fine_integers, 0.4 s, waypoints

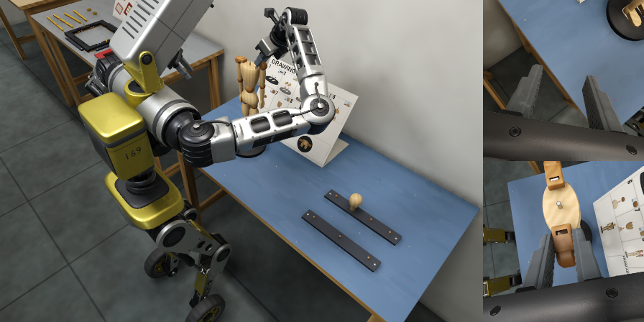R 453 -11 409, -3 58 -82, 100 5 0, 21. L 387 352 225, 41 -41 -82, -71 -71 0, 45. Base. Camera -257 -738 979, 45 53 -72, 75 -66 -1
45327,-1098,40883,-18159,-19139,-5766,2098,38747,35234,22524,25796,-10699,8243,4530,0,0,0

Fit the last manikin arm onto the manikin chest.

45392,-475,40419,-18016,-19160,-5827,0,38750,35243,22513,25793,-10695,8243,4530,-6,1,0
